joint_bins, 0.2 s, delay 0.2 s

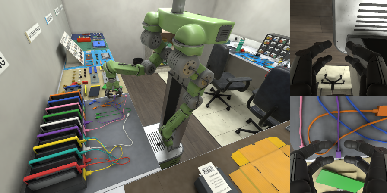R joints -11 -49 90 69 55 -142 71, 382 -143 844, 0 -1 -100, 100 -8 0, 20, tips 19 -18 130, 18 18 131, -18 18 131, -18 -18 130. L joints 0 -56 43 48 164 59 -106, 18 198 462, -27 0 -96, 0 -100 0, 30, tips 18 23 147, 18 -23 147, -18 -23 147, -18 23 147. Torso joints 656. Base. Camera 457 675 1495, -29 -72 -63, -94 35 4

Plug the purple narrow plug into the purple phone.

128 129 124 129 125 132 125 41 128 128 128 128 128 128 128 128 128 128 128 128 128 128 128 128 128 128 128 61 128 128 128 128 128 128 128 128 128 128 128 128 128 128 128 128
